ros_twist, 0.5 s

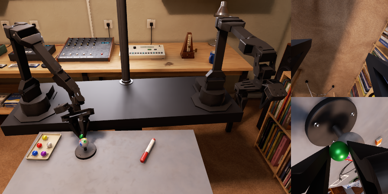R 309 -193 65, 67 17 -73, 20 90 39, 21. L 396 473 233, 1 6 -100, 0 100 6, 66. Camera 977 30 682, -84 7 -54, 8 100 -1

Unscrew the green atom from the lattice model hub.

right_twist: {linear: {x: 0.000, y: 0.004, z: 0.001}, angular: {x: -1.42, y: -0.36, z: 1.57}}
right_gripper: {position: 0.016}
left_twist: {linear: {x: 0.000, y: 0.000, z: 0.000}, angular: {x: 0.00, y: 0.00, z: 0.00}}
left_gripper: {position: 0.066}
